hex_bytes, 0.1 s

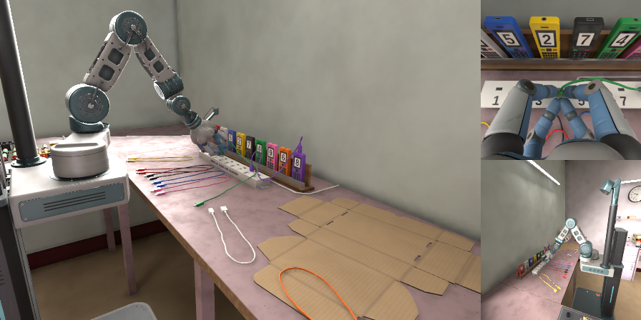R -81 348 1238, 54 76 36, -6 46 -89, 10, tips 0 -21 156, 19 0 156, 0 9 152, -9 0 152. Base. Camera 416, 0 30 95, 100 -1 0

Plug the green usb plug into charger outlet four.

8097FB84D800800800FFF80081E7E97D98007E08007D07DC8208007E6800800800
